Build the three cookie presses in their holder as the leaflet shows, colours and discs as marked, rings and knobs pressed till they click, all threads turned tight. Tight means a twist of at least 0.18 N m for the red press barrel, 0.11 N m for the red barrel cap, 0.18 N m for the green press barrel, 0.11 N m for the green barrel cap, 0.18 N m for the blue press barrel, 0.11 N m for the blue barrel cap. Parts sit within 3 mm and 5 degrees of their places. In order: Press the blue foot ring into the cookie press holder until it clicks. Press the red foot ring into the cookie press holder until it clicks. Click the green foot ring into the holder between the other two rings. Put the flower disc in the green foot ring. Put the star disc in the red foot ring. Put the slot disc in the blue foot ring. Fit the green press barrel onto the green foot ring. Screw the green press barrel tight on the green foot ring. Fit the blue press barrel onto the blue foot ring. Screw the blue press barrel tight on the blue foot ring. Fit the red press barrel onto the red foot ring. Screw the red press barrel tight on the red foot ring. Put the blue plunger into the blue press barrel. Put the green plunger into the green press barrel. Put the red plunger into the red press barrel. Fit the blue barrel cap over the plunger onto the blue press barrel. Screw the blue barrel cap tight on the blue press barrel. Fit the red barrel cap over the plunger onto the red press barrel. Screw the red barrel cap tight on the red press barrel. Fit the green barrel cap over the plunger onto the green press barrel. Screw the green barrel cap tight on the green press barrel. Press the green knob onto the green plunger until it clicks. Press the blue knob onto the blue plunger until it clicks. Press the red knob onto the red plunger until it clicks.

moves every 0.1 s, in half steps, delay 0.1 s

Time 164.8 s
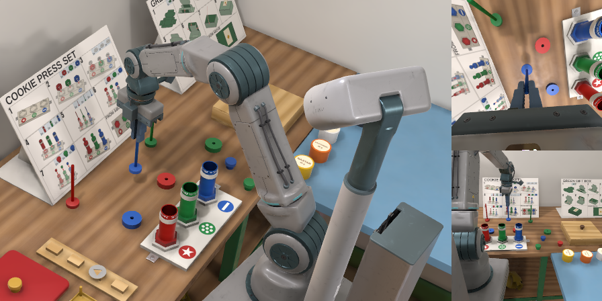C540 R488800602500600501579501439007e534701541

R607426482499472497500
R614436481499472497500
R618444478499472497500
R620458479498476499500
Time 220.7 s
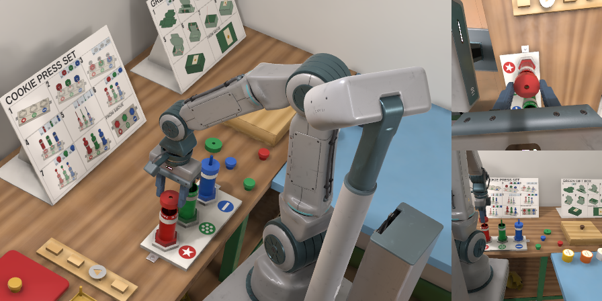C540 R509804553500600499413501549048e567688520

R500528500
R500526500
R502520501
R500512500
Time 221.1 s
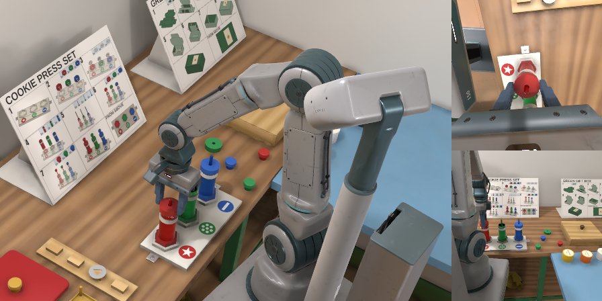C540 R509809553500600499413501549048e564688524

hold
R500502500
hold
hold
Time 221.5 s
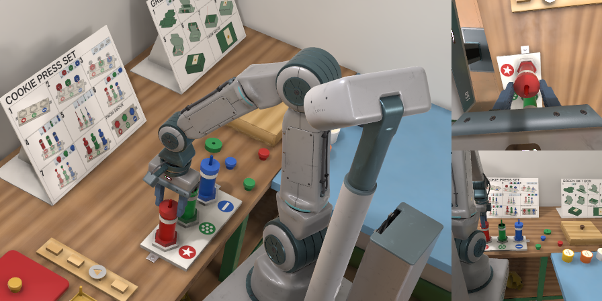C540 R509810553500600499413501549048e563689524

R500506500
R500512500
hold
hold
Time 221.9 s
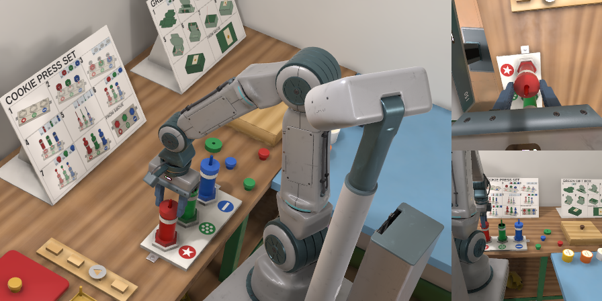C540 R509810553500600500413500549047e563689525

R500512500500500500490
R500510500
R500508500500506500500
R500506500500538500500
R500504500500574500500
R500504500500594500500
R500504500499600502500
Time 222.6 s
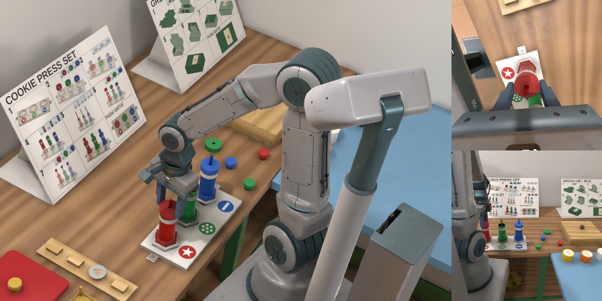C540 R509810553500600500428500569047e563689524

R500506500499600502500
R500506500498600499500
R500504500498600499500
R500504500500602500500
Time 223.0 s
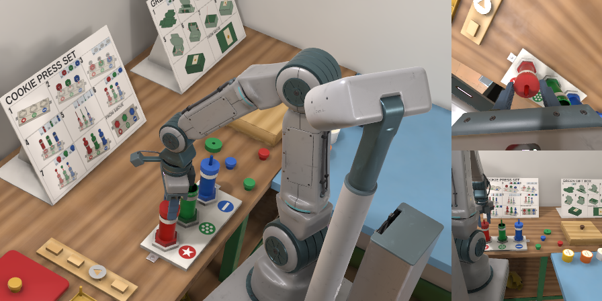C540 R509810553500600499488501599047e563689524

R500506500500602500500
R500506500500600500500
R500504500500600500500
R499504502500600500500
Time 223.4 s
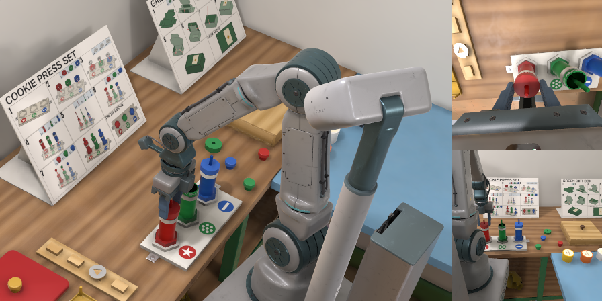C540 R509810553500600500562500578047e563689523

R499506502499600502500
R499506502499600502500
R500504500500602500500
R500504500500602500500
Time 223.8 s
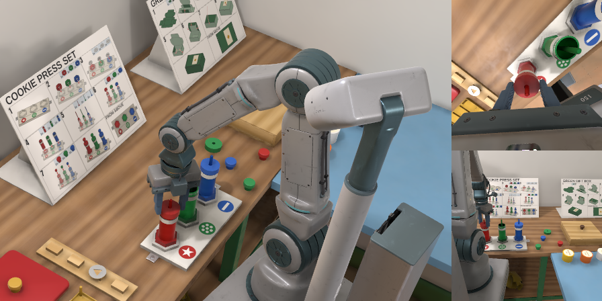C540 R509810553500600500596500529047e563689523

R500504500500600500500
R500506500500600500500
R502506501500600500500
R502506501499600502500
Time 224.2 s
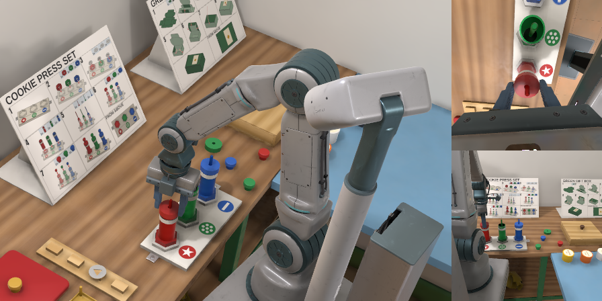C540 R509811553500600500588500452047e562689523

R502504501500600500500
R502504501500602500500
R502506501500602500500
R502506501498600499500
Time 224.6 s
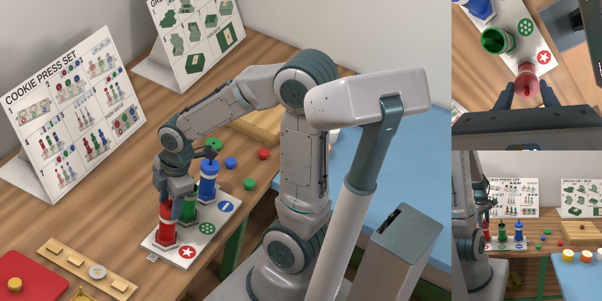C540 R509811553500600500536500407047e562689523

R502506501498598499500
R502506501500572500500
R503504499500536500500
hold
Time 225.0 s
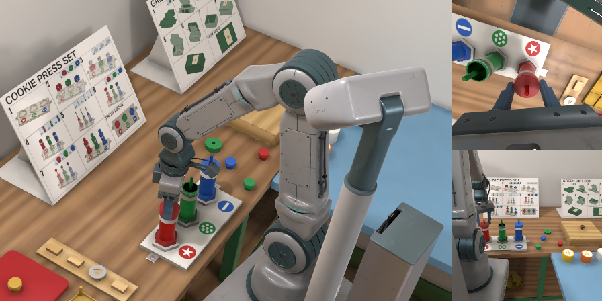C540 R509811553500600500483500402047e562689523

hold
R503504499498500499510
hold
R500504500
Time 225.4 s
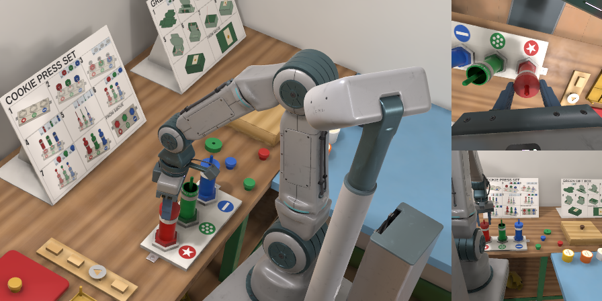C540 R509811553501600499479499402057e562689523

hold
hold
R500502500502490501500
R500504500501474503500
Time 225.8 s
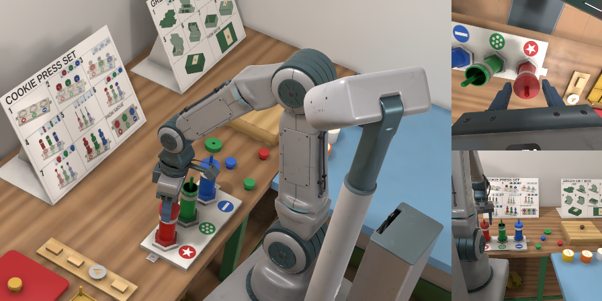C540 R509811553501600499478499402057e561689523

R501504498500448500500
R500502500500422500500
R500500500500406500500
R500500500500400500500
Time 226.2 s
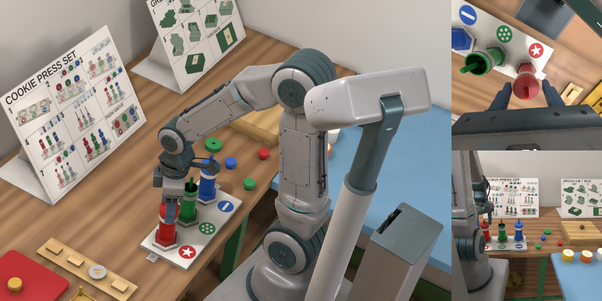C540 R509812553500600499512499401057e561689523

R500500500500400500500
R500500500500400500500
R500500500500400500500
R500500500500398500500
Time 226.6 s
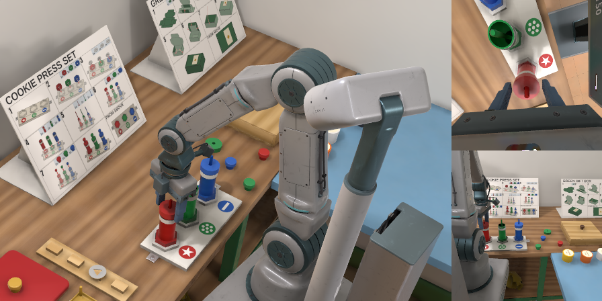C540 R509812553500600499573499432057e561689523

R500500500500398500500
R500500500500400500500
R500500500500400500500
R502500501500400500500
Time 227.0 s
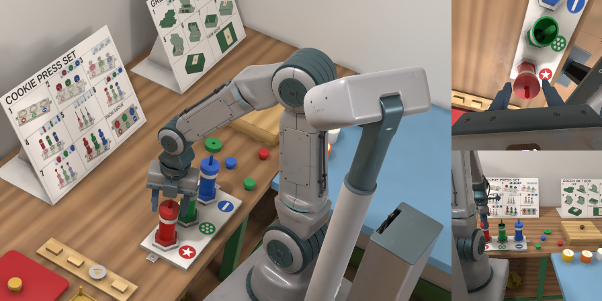C540 R509812553500600500600500497057e562689524

R500500500500400500500
R500500500500400500500
R499500502500400500500
R500500500500400500500
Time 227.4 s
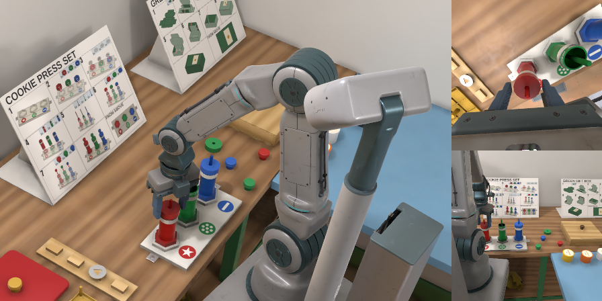C540 R509812553500600500578500563057e562689524

R500500500500400500500
R500500500502400501500
R500500500502398501500
R500500500500400500500
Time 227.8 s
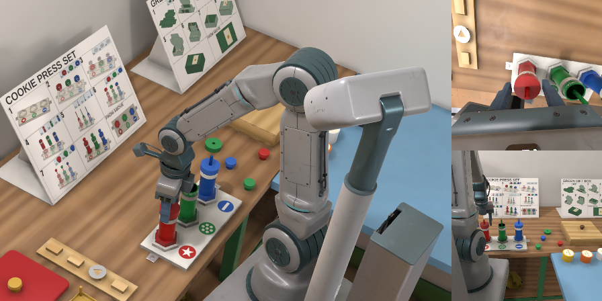C540 R509812553500600500518500598057e562689524

R500500500501400498500
R500500500500400500500
R500500500500398500500
R500500500500400500500
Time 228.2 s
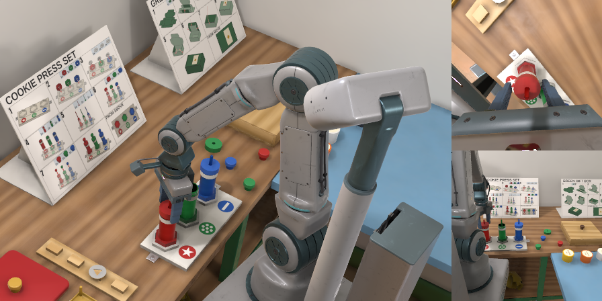C540 R509812553500600500442500582057e562689525

R500500500500400500500
R500500500500400500500
R502500501502400501500
R500500500502400501500
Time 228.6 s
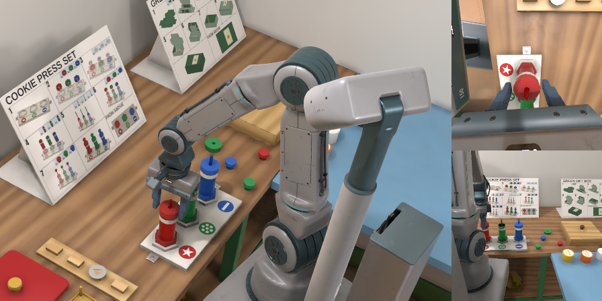C540 R509812553500600500403500524057e563689525

R500498500500398500500
R500500500500400500500
R500500500500414500500
R500500500500432500500
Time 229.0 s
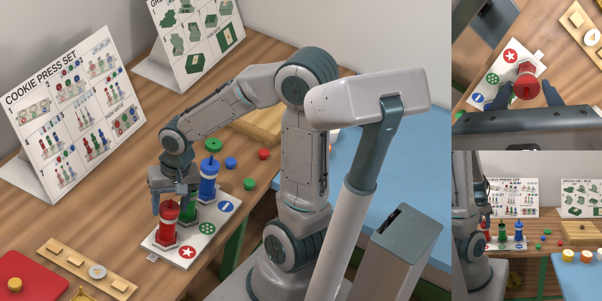C540 R509812553500600500407500463057e563689525

R500500500500458500500
R500500500500482500500
hold
hold
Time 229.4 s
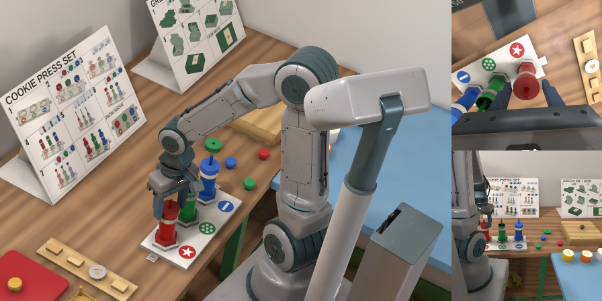C540 R509812553500600500425500434057e563689526

R500500500500500500497
R499504502
R501504503500500500486
hold
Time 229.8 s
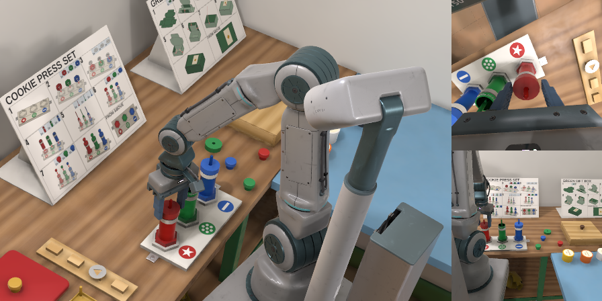C540 R509812553500600500425500434048e563689526

R500502500
R500504500
hold
R500506500500500500490
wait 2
R500504500500516500500
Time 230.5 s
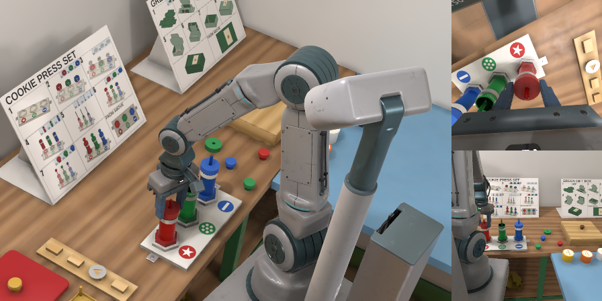C540 R509812553500600500425500434048e563689526

R500504500500550500500
R500506500500582500500
R500506500500598500500
R500504500499602502500
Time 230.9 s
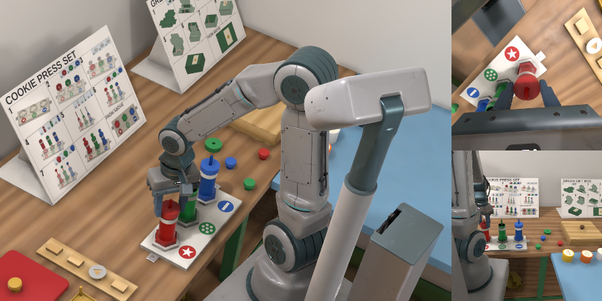C540 R509812553500600500405500468048e562689526

R500504500499600502500
R500506500500600500500
R500506500498600499500
R500506500500602500500
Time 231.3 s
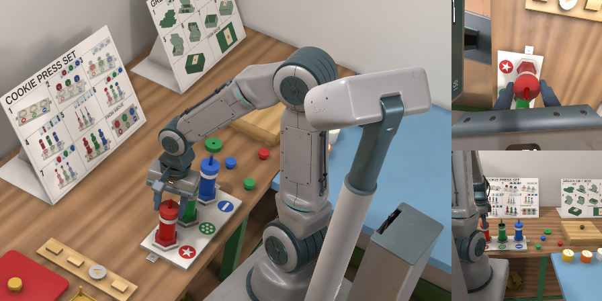C540 R509812553500600500411500545048e562689525

R500504500500602500500
R500504500500600500500
R500506500500600500500
R500506500500600500500
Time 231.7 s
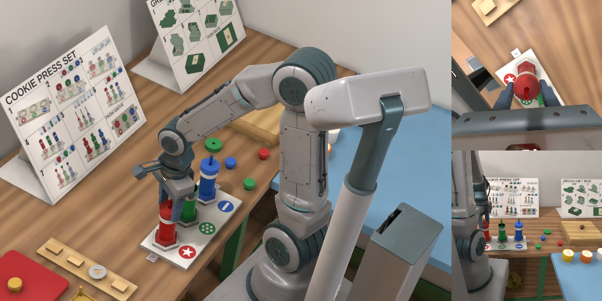C540 R509812553500600500453500588048e562689525

R500506500499600502500
R500504500499600502500
R500506500499602502500
R500506500498602499500
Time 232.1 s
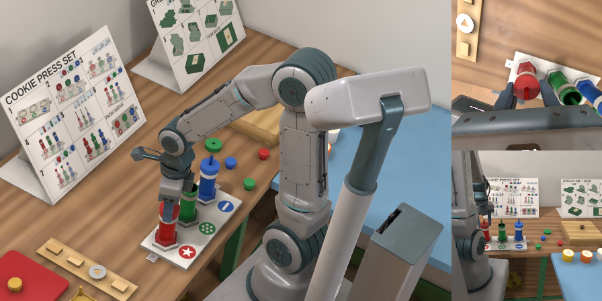C540 R509812553500600500529500596048e561689524

R500506500498600499500
R500504500498600499500
R500504500499600502500
R501506498500602500500
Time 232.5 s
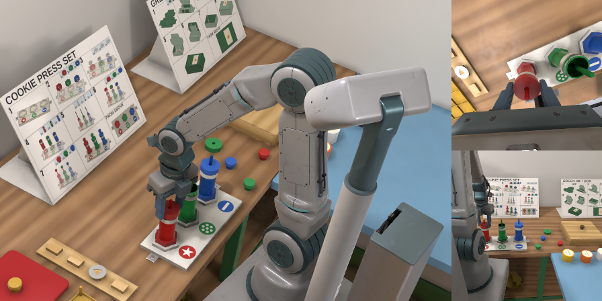C540 R509812553500600500584500554048e561689524

R500506500499602502500
R500506500497600501500
R500504500499600502500
R500506500500600500500
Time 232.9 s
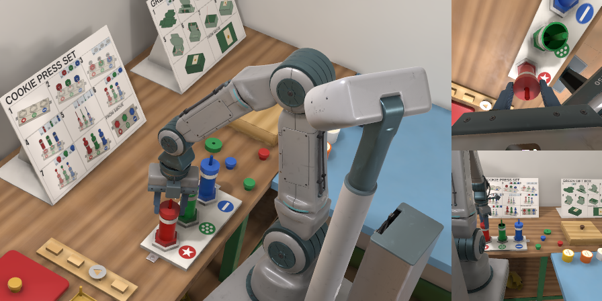C540 R509813553500600500599500487048e561689523

R500506500500600500500
R500504500500600500500
R500504500500602500500
R500506500500602500500
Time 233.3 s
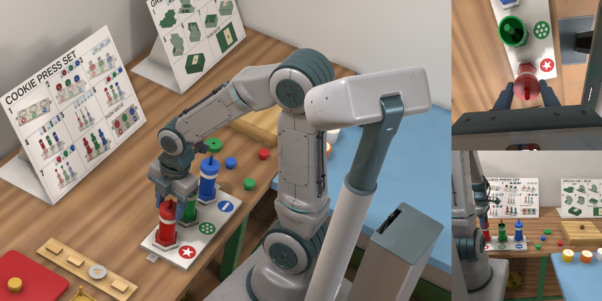C540 R509813553501600500568499426048e560689523

R500506500500600500500
R500504500500600500500
R500506500499602502500
R500506500499592502500
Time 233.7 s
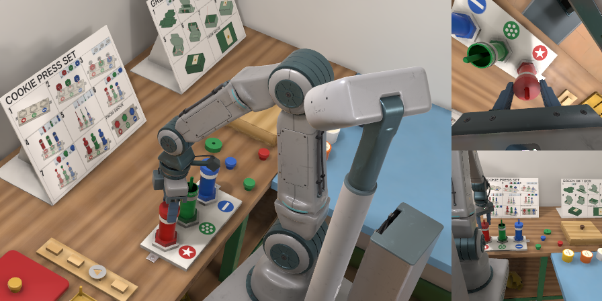C540 R509813553500600499504499400048e560689523

R500504500500558500500
hold
hold
R500504500500502500510
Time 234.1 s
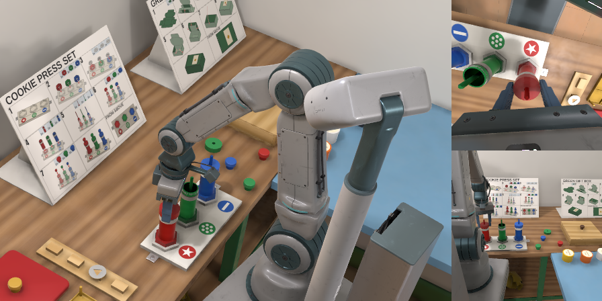C540 R509813553500600499479499402048e560689522

hold
hold
hold
hold
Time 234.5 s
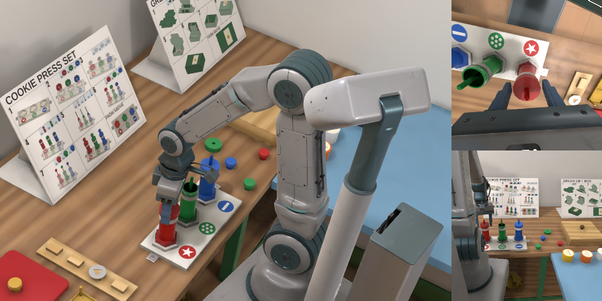C540 R509813553500600499478499402058e560689523

R500498500500490500500
R500494500500476500500
R500494500500450500500
R500496500500424500500
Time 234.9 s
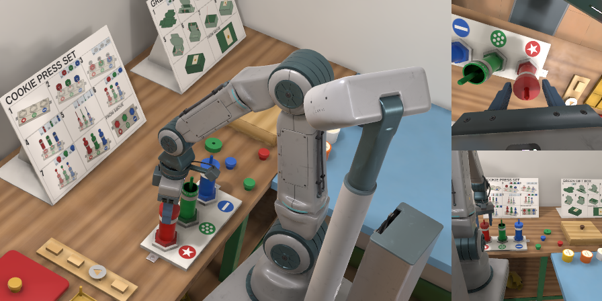C540 R509812553500600499489499401058e560689523

R500500500500406500500
R500500500500400500500
R500500500500400500500
R500500500500400500500
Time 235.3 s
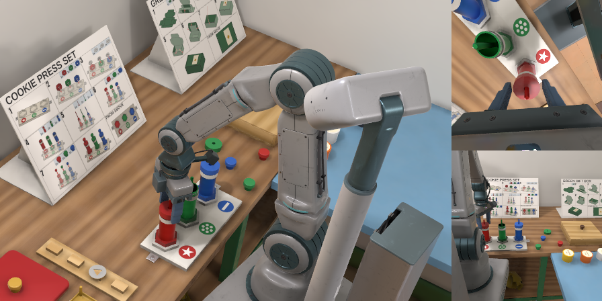C540 R509812553500600499552499415058e561689523

R500500500500400500500
R500500500500400500500
R500500500500400500500
R499500502500400500500
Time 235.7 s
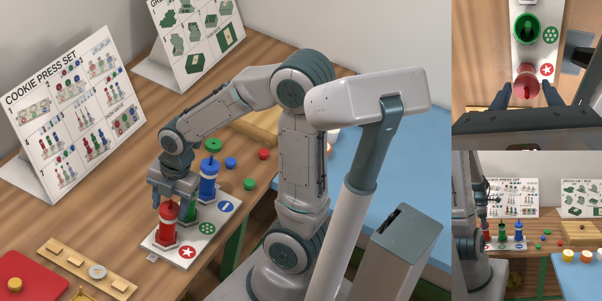C540 R509812553500600500595500469058e561689523

R500500500500400500500
R500500500500400500500
R500500500500400500500
R500500500500400500500
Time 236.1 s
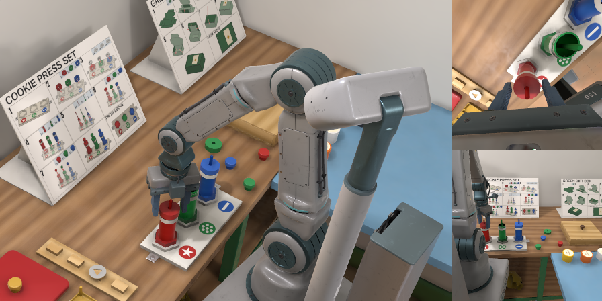C540 R509812553500600500589500546058e561689523

R500500500500400500500
R500500500502398501500
R502500501502398501500
R502500501501400498500
